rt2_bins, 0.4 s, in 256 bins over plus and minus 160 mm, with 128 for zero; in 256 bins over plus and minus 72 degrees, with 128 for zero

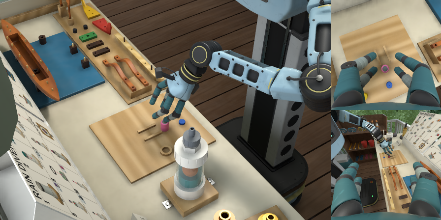R 335 -316 332, 20 89 -41, 97 -23 -2, 112, tips 19 -66 131, 19 66 131, -19 66 131, -19 -66 131. L 471 93 86, 51 -23 -83, -41 -91 0, 39, tips 19 27 131, 19 -28 131, -19 -28 131, -19 28 131. Base. Camera 1013 951 1080, -39 -60 -70, -84 55 0

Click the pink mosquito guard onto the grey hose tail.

0 128 128 128 128 128 128 0 128 128 128 128 128 128 128 128 128 128 128 128 128 129 114 128 128 128 166 128 128 128 128 128 128 128 128 128 128 128 128 128 128 128
